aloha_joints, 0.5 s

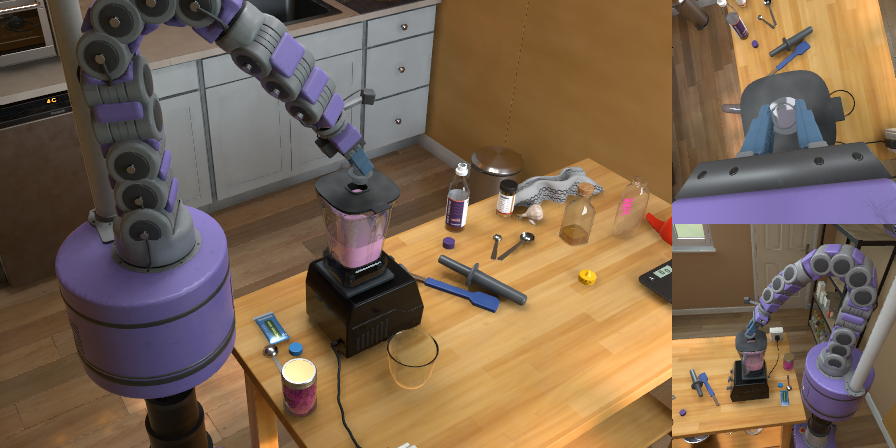R joints 25 -2 -1 34 43 8 117, 444 -109 466, 54 3 -84, 6 -100 0, 30. Torso joints 346. Base. Camera -203 -1202 1241, 38 71 -59, 88 -47 1
[0.431, -0.030, -0.023, 0.595, 0.756, 0.148, 2.039, 0.32, 0.346, 0.000, 0.000, 0.000]

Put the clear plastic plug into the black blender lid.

[0.429, -0.031, -0.012, 0.602, 0.753, 0.138, 2.028, 0.00, 0.346, 0.000, 0.000, 0.000]
